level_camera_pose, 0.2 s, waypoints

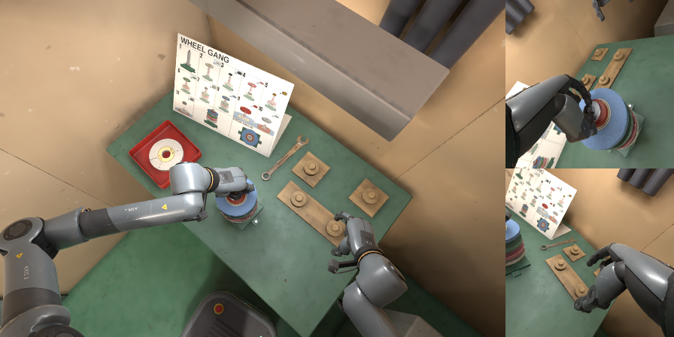R 211 847 118, -23 97 6, 28 1 96, 48, tips 17 2 124, 27 90 125, 6 44 75, -13 40 67. L -68 893 248, -1 100 1, -94 -1 -34, 6, tips 16 -31 107, 25 -62 108, 6 -44 65, -13 -41 58. Base. Camera 1076, -2 94 34, 100 2 0
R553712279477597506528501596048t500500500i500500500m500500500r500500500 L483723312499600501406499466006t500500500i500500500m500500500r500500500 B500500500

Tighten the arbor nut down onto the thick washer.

R553712280477597506528501596048m500500499r500499499 L483724312498600500400498500000t503487494i499513494m500499498r500499498
